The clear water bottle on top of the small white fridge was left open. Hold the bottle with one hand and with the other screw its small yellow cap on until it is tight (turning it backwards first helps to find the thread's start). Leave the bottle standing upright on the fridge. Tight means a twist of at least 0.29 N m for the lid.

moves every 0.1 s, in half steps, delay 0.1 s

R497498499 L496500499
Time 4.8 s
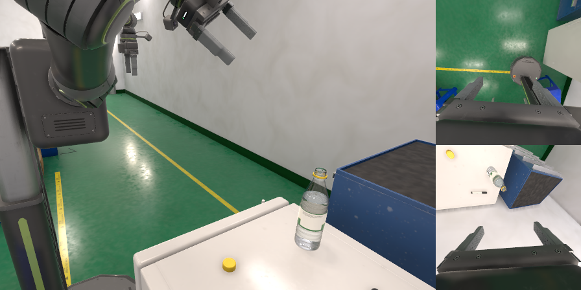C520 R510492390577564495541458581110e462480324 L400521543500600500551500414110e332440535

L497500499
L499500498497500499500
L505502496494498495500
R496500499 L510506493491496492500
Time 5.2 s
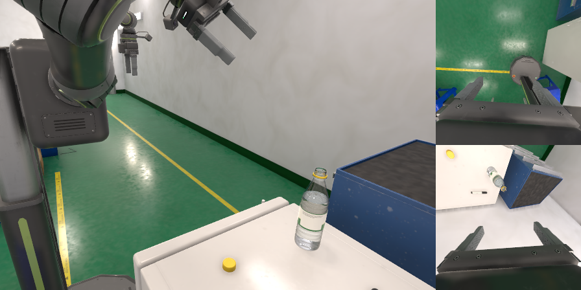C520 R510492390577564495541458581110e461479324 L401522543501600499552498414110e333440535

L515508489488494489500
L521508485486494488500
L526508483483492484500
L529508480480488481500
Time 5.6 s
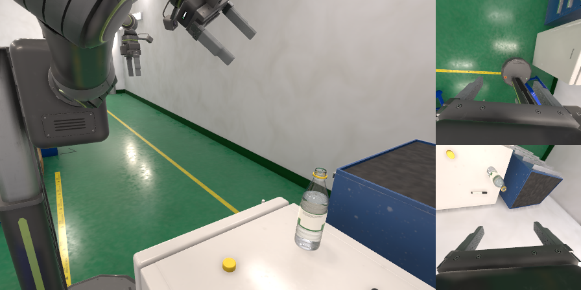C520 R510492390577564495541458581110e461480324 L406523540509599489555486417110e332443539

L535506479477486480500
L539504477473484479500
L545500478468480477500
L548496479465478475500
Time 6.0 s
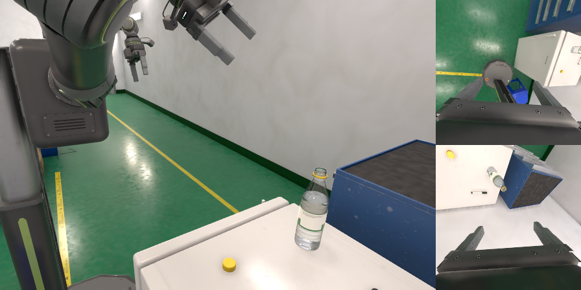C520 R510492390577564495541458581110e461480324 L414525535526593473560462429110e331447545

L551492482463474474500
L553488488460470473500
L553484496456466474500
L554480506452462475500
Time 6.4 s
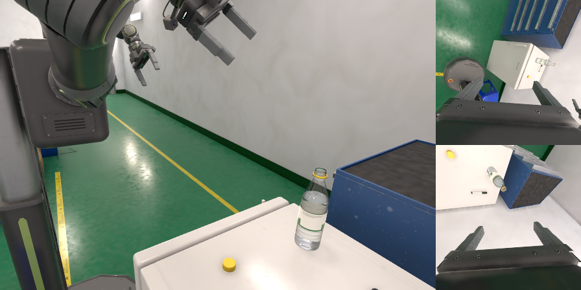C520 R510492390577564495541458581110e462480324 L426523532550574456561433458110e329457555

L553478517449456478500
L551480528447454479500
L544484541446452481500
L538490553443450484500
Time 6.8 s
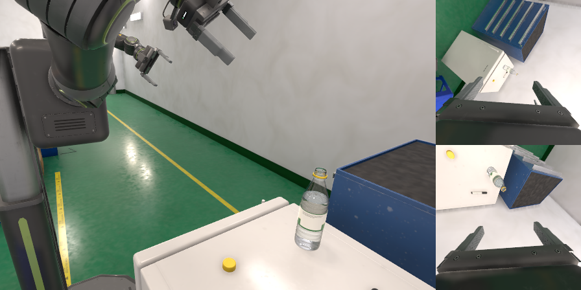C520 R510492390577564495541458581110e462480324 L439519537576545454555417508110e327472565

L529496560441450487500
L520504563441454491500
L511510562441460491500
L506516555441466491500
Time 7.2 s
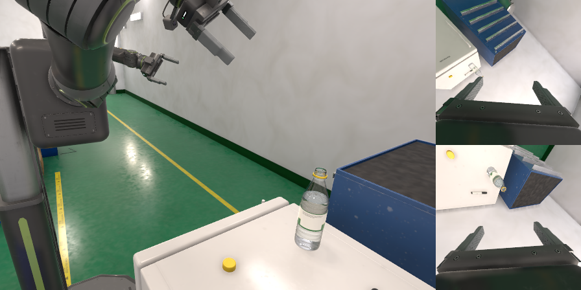C520 R510492390577564495540458581110e462480324 L445519551593520470535429561110e323492571

L502516546443472491500
L500512534444480488500
L498508521445488486500
L500504513448494483500
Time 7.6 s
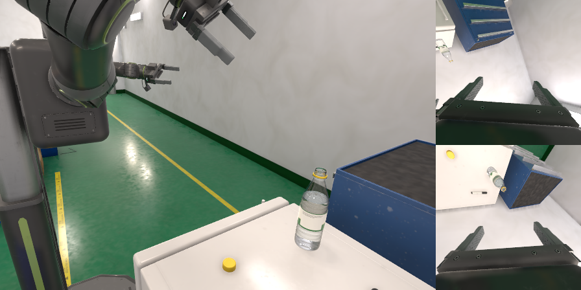C520 R510492390577564495541458581110e462480324 L446523560599502483516462591110e319516572

L500500506450496480500
L501498504449500478500
L503498501449502476500
L504500499448504474500
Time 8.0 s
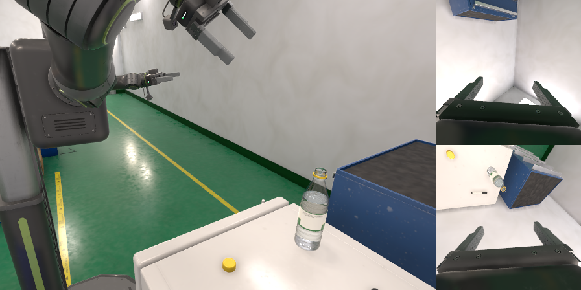C520 R510492390577564495541458581110e462480324 L447523562597481488512499599110e321540568

L504502499446506475500
L506502498446508475500
L507502496448508474500
L508502493448510474500
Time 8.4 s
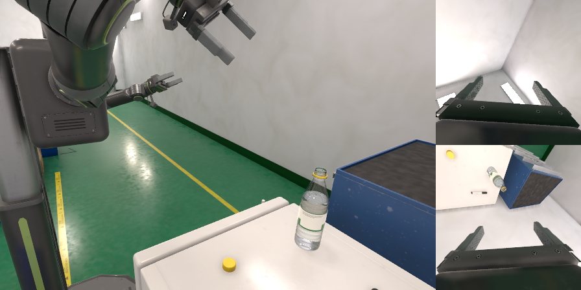C520 R510492390577564495541458581110e462480324 L449524562591459496520536591110e328565558

L510502491447512472500
L512502490447512472500
L512502490447514472500
L513500488449516470500
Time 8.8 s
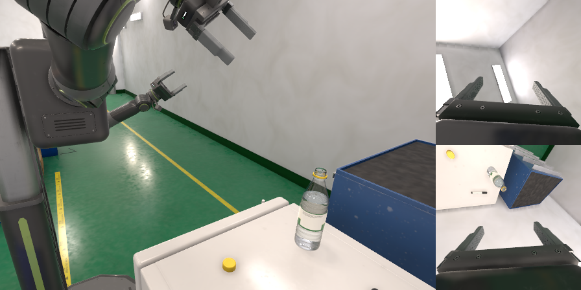C520 R510492390577564495541458581110e462480324 L452525560581442509538563568110e342585541

L514500485449516470500
L517500482451518471500
L519500481451520469500
L524502482447522470500
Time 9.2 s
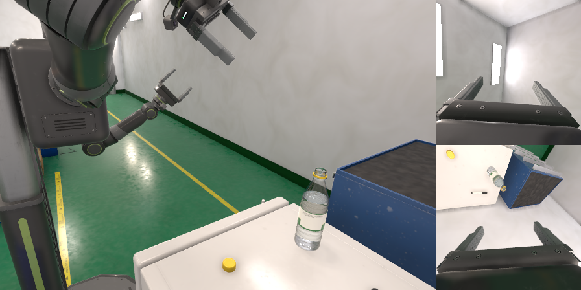C520 R510492390577564495541458581110e462480324 L457525557568431524561571535110e358597521

L535510483437528478500
L550528485426538490500
L557548489424544505500
L551562495432542517500
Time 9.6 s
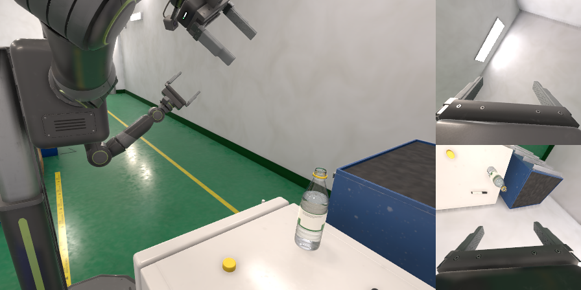C520 R510492390577564495541458581110e462480324 L466530553567440543572567482110e374600498

L537568497440536523500
L526574496444530528500
L519580492446524529500
L513584488449520531500
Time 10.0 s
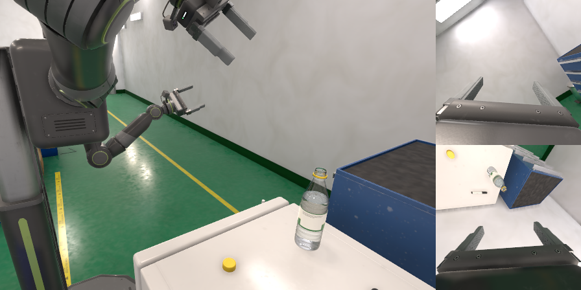C520 R510492390577564495541458581110e461480324 L475545551587474543549559436110e376600495

L509592482450520534500
L506604479451518538500
L509624470453520544500
L517648459457528549500
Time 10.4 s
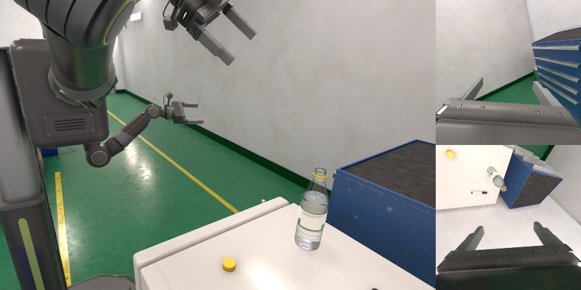C520 R510492390577564495541458581110e461480324 L478567547594514533525539411110e374600497

L523650453469534547500
L522632456482536537500
L519608459489534524500
L512592465491530518500
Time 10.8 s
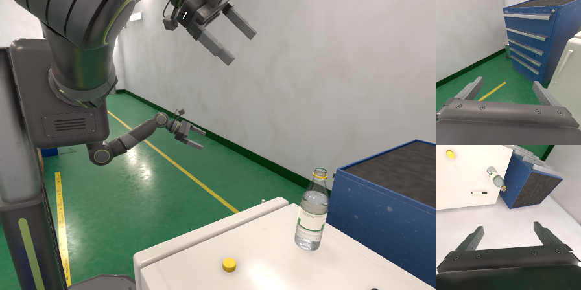C520 R510492390577564495541458581110e462480324 L483598537588547504492523403110e375600502

L509582468492528513500
L506572471491526511500
L502564474492522509500
L499560475492520507500
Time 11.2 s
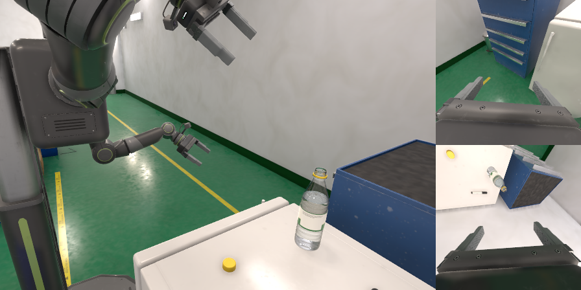C520 R510492390577564495541458581110e461480324 L485616530582555482470514406110e376599505

L497552478491518505500
L496546480492516502500
L493542483492514502500
L493536483492512502500
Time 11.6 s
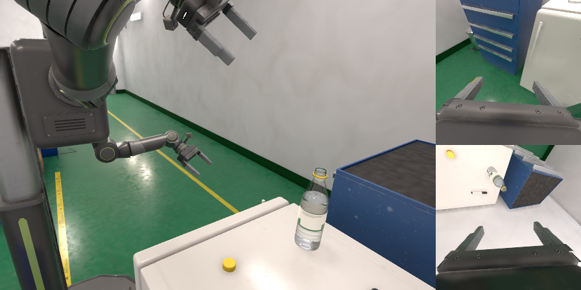C520 R510492390577564495541458581110e461480324 L485627525577556469458507410110e378599507

L493530485494510500500
L494526487494508500500
L493522492494506500500
L494518494496506499500
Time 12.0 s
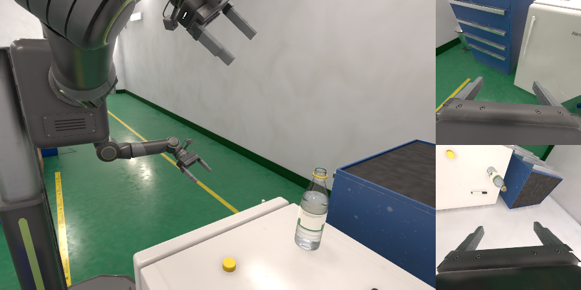C520 R510492390577564495541458581110e462480324 L484634522574554460451503413110e379598509

L494514494496506501500
L494510495
L495508497498502501500
hold
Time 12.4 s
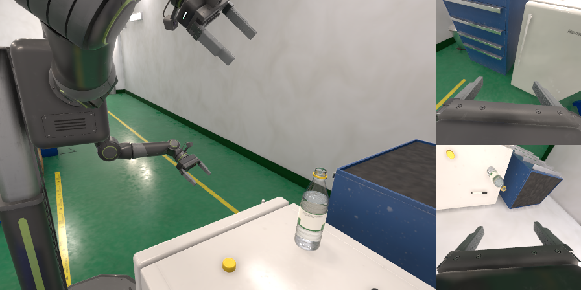C520 R510492390577564495541458581110e462480324 L483637521572554457448500414110e380598510

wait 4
L496498501
hold
hold
R498498501502500499500
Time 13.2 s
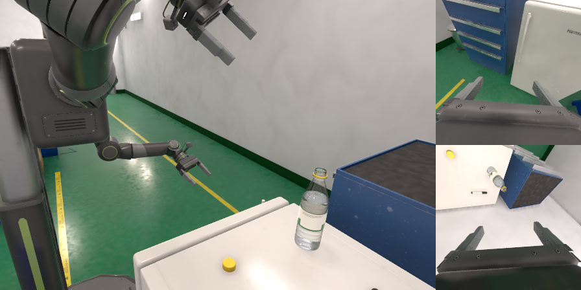C520 R510492390577564495541458581110e462480324 L483638521572553456448500415110e379598510

R506502505508504500500e500498500
R517508507516510497500
R529514514530518497500e521514506
R544524522543526497500e514512506
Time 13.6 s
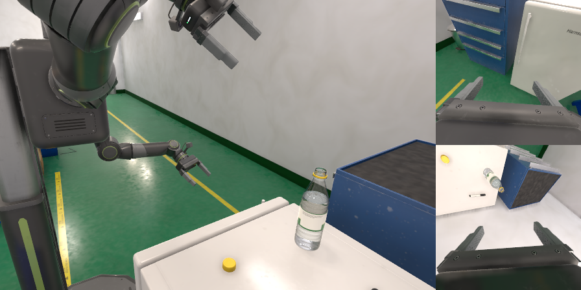C520 R513493391577563497544450574110e462480324 L483638521572553456448500415110e380598510

R553532521549530497500e540538508
R553534521554532498500e563570514
R552538519554532500500e559570515
R549542516552534500500
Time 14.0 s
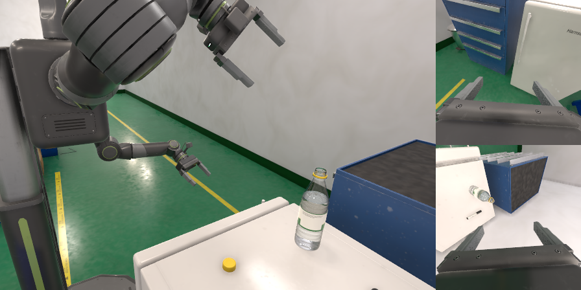C520 R526500396578563503557427538110e471489326 L483638521572554456448500415110e379598510

R542544514552536500500 L496498499
R540546513552536500500
R538548509551536501500
R537552505551536503500
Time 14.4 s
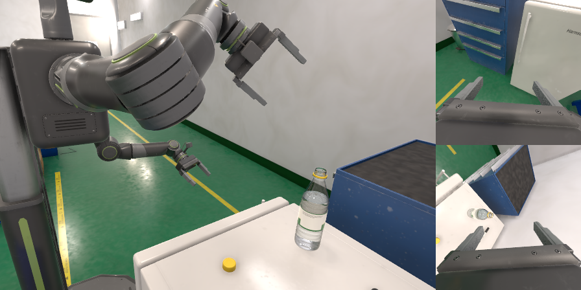C520 R536511399579562507562422491110e479503329 L483638520572553456448500415110e379598510

R537556503549536504500
R532558503549538504460
R529562499549538504460
R526564496549538504460
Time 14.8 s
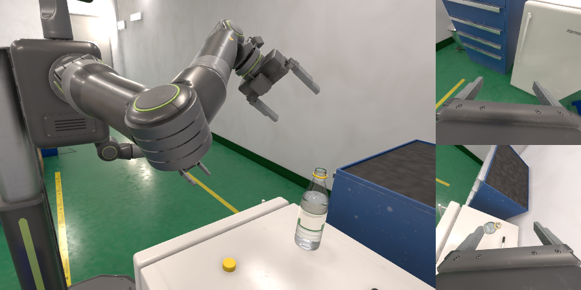C520 R545524400579561508555436446110e482517331 L483638520572554456448500415110e379598510

R523566493549540504500
R519568492547542504500
R515572489547542504468
R513574488545542503500
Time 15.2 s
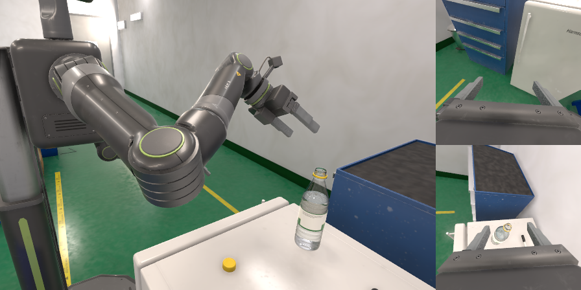C520 R550540398579561506534464413074e481532333 L483638520572553456448500415110e379598510

R508572485542540501500
R503566484540538502500
R500550485530530501500
R498532492519518500500
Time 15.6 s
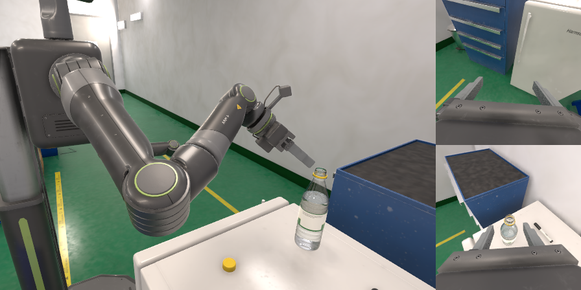C520 R553556395579562501506494400064e476545334 L483638520572553456448500415110e379598510

R497514497508508500500
hold
hold
hold
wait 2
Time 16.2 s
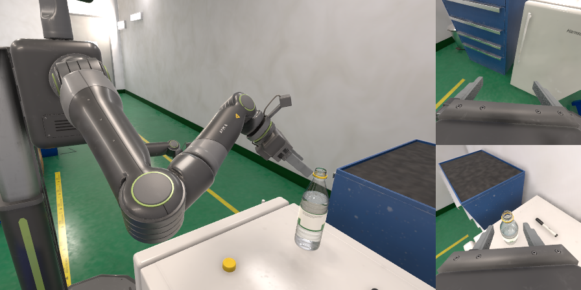C520 R553559394579561500500500400064e474549335 L483638520572553456448500415110e379598510

hold
R494494502
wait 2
R496498499
hold
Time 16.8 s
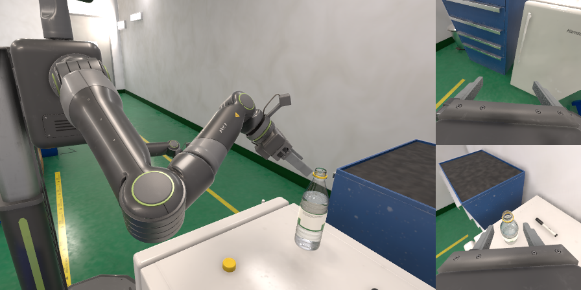C520 R553558394579561500500500400064e474549335 L483638520572553456448500415110e379598510

hold
R503500501
R511504501
R523512501
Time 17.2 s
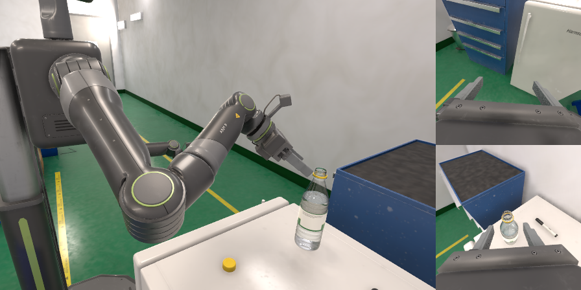C520 R553559394579561500500500400064e474549335 L483638520572553456448500415110e379598510

R536520501500500500496
R540522502
R540522500
R530514501
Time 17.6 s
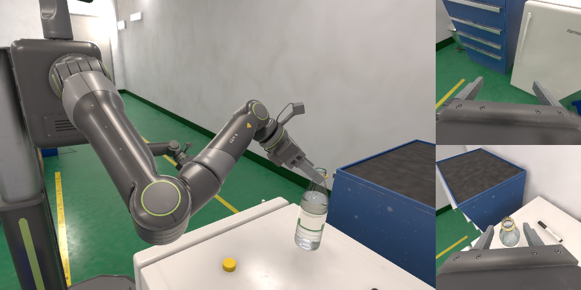C520 R562563394579562500500500400061e476555340 L483638520572554456448500415110e379598510

R517508501500502500496
R504502501
R500498500500500500496
hold
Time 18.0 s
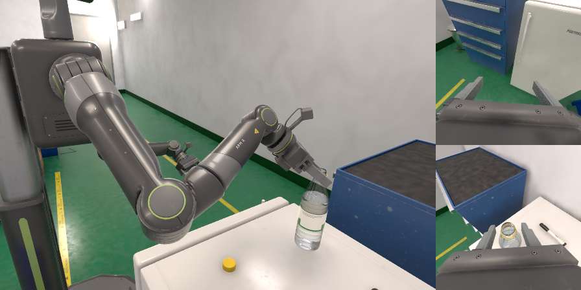C520 R566566395578562500500500400052e477558344 L483638520572553456448500415110e379598510

R496496499500500500496
hold
R496498501500500500496
hold
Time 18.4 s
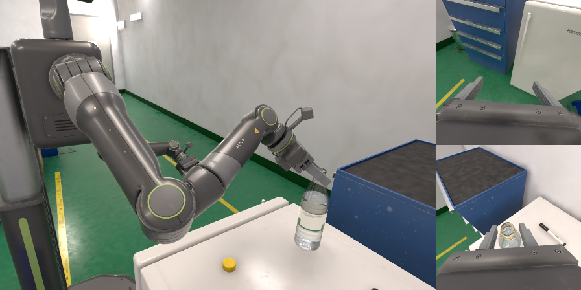C520 R566566394578562500500500400044e477558344 L483638520572553456448500415110e379598510

R498498501499500498496
hold
R496498501500500500496
hold
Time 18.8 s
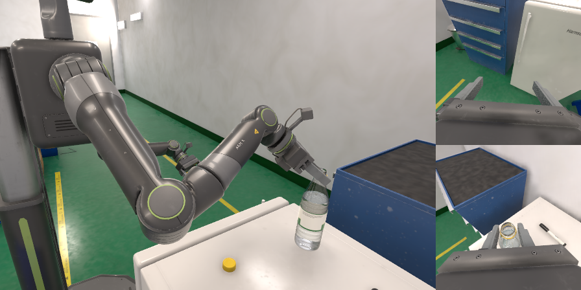C520 R566566394579562500500500400036e477558344 L483638520572553456448500415110e379598510

R496496501500500500496
hold
R497496499500500500496
hold
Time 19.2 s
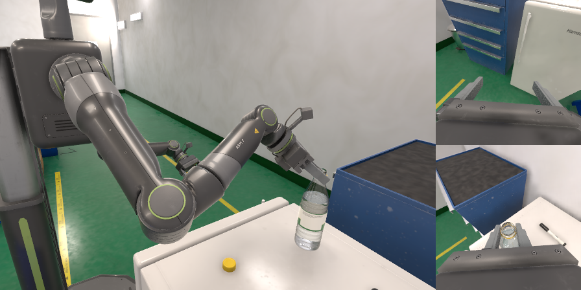C520 R566566395578562500500500400028e477558344 L483638520572553456448500415110e379598510

R496498501500500500496
R496498501
hold
hold
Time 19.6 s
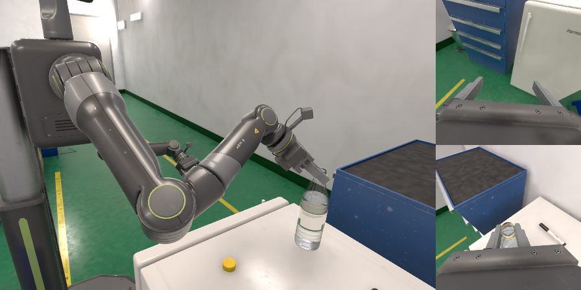C520 R566566395578562500500500400028e477558344 L483638520572553456448500415110e379598510

hold
R497490499
R496478501
R488462514501494497500
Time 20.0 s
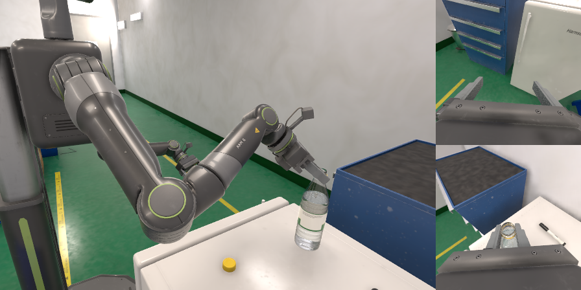C520 R566565394578563500500500400028e477558344 L483638520572554456448500415110e379598510

R476452531501488497500
R458456553499480498500
R445468574499474498500
R439484586500468500500
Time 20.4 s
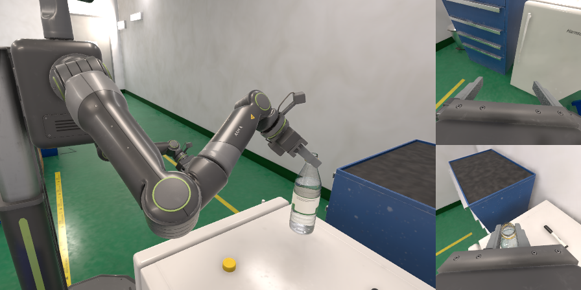C520 R560557403578562509511500401028e479555343 L483638520572553456448500415110e379598510

R436492591500466500500
R434496592500466500500
R432498592500464500500
R432496592502464499500
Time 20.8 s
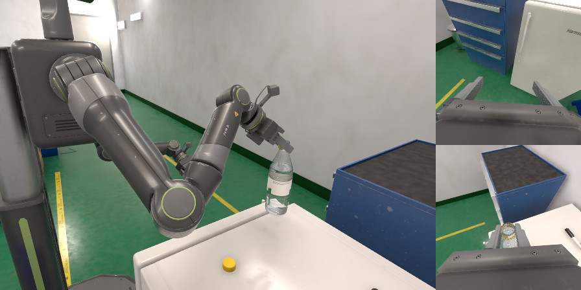C520 R546556423573562528536500407028e480563352 L483638520572554456448500415110e379598510

R432496590502466499500
R432502590500466500500
R434508590500466500500
R437520589502468499500
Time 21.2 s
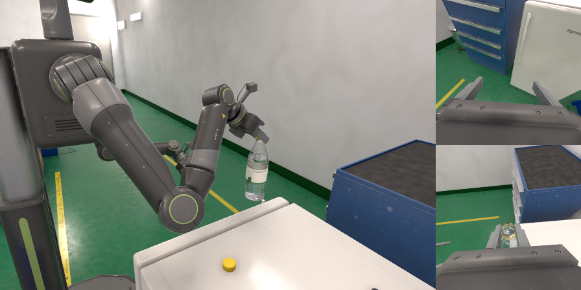C520 R532557443563562546559500419028e479575369 L483638520572554456448500415110e379598510

R441530585502470499500
R446542582500472500500
R450554576500474500500
R459566569500480500505
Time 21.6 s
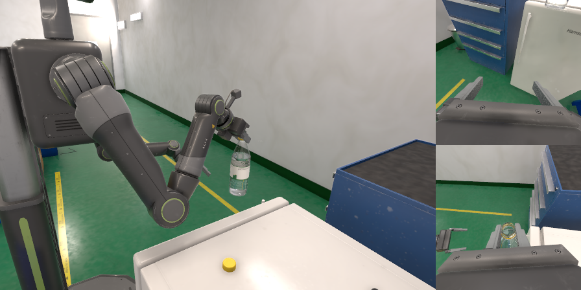C520 R520566461551562559576500435028e467588391 L483638520572554456448500415110e379598510

R467576561500484500500
R474584552502486499500
R480588544502488499500 L499500498
R485590540500492500500 L505504488499502498500
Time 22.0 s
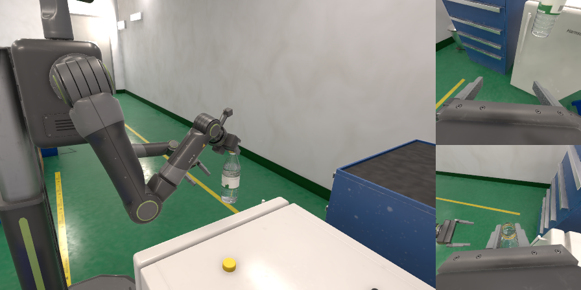C520 R514584475544562565583500444028e446597406 L483638521572553456448500415110e379598510

R487592538500494500500 L512508477499506498500
R488592537500494500500 L523518459500510500500
R488592535500492500500 L534528441500514500500
R489588533501492502500 L542530434500512500500
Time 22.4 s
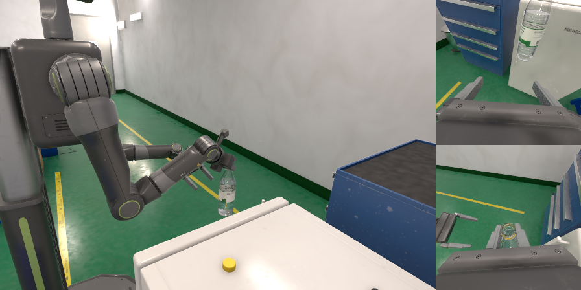C520 R512605484540562567586500449028e432599411 L487641514570553452443500418110e383597508

R491584532503494501500 L546528438500510500500
R492570528502496499500 L545524444500508500500
R492554521500496500500 L545520448500506500500
R493534513 L543516455
